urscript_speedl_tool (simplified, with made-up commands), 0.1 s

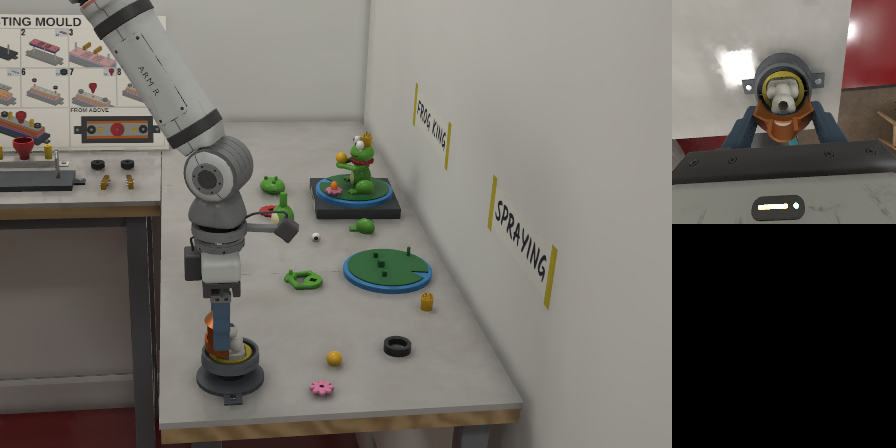R -125 651 1113, 0 100 0, 16 0 -99, 63. Camera 732, 2 41 91, 100 -4 0

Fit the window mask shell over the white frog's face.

speedl(in_tool([0.001, 0.001, 0.022, 0.00, 0.00, 0.00]), a=5)
rq_move(131)
